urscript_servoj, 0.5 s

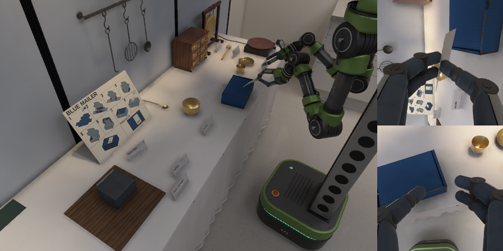R joints -2 -14 135 39 -77 82, 499 -141 233, 72 0 -70, 0 -100 0, 40, tips 0 -29 146, 12 28 146, -12 28 146. L joints -41 -11 134 -14 -105 35, 452 42 228, 88 0 -47, -47 0 -88, 0, tips 0 7 144, 12 -6 146, -12 -7 145. Torso joints 618. Base. Camera 8 1269 1006, 45 -59 -67, -79 -61 1
servoj([-0.0407, -0.2478, 2.3553, 0.6871, -1.3480, 1.4275]) # right
rq_move(175) # right
set_thumb([0.000, -0.029, 0.146]) # right
set_index([0.012, 0.028, 0.146]) # right
set_middle([-0.012, 0.028, 0.146]) # right
servoj([-0.7075, -0.1953, 2.3302, -0.2530, -1.8301, 0.6060]) # left
rq_move(255) # left
set_thumb([0.000, 0.007, 0.144]) # left
set_index([0.012, -0.006, 0.146]) # left
set_middle([-0.012, -0.007, 0.145]) # left
set_torso([0.618])
set_base([0.000, 0.000, 0.0000])

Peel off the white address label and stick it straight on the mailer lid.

servoj([-0.0438, -0.2487, 2.3570, 0.6845, -1.3467, 1.4294]) # right
set_thumb([0.000, -0.029, 0.145]) # right
set_middle([-0.012, 0.028, 0.147]) # right
servoj([-0.7065, -0.1978, 2.3325, -0.2525, -1.8286, 0.6055]) # left
set_thumb([0.000, 0.002, 0.142]) # left
set_index([0.012, 0.000, 0.143]) # left
set_middle([-0.012, -0.003, 0.143]) # left
set_base([0.037, -0.113, 0.1390])
